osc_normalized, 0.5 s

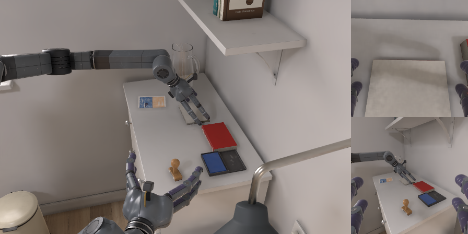R 607 -222 261, 47 88 -7, 88 -47 -4, 151, tips 22 -87 176, 22 87 176, -22 87 176, -22 -87 176. L 876 348 33, 57 0 -82, -1 -100 0, 151, tips 22 93 173, 22 -94 173, -22 -94 173, -22 93 173. Camera 495 -802 867, 19 78 -59, 97 -24 0

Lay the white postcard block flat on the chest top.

[0.000, 0.002, 0.000, 0.000, 0.000, 0.001, -1.00, 0.000, 0.000, 0.000, 0.000, 0.000, 0.000, 0.000, 0.000, 0.000, 0.000, 0.000, 0.000, -0.003, 0.002, -0.045, 0.000, 0.000, 0.001, -1.00, 0.000, 0.000, 0.000, 0.000, 0.000, 0.000, 0.000, 0.000, 0.000, 0.000, 0.000, 0.000]
